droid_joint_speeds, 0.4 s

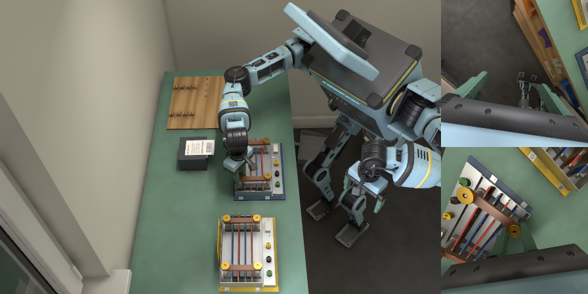R joints 117 15 -83 69 85 -96 -46, 606 -80 92, -1 0 -100, 99 17 -1, 26. L joints 141 65 -92 118 106 -100 54, 429 316 201, -1 0 -100, 0 -100 0, 110. Torso joints 358. Base. Camera 1243 714 1445, -38 -53 -76, -76 64 -7

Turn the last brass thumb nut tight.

[-0.02, 0.00, 0.05, 0.00, -0.03, -0.03, 1.93, 1.00, 0.00, 0.00, 0.00, 0.00, 0.00, 0.00, 0.00, 0.00, -0.002, 0.000, 0.000, 0.000]
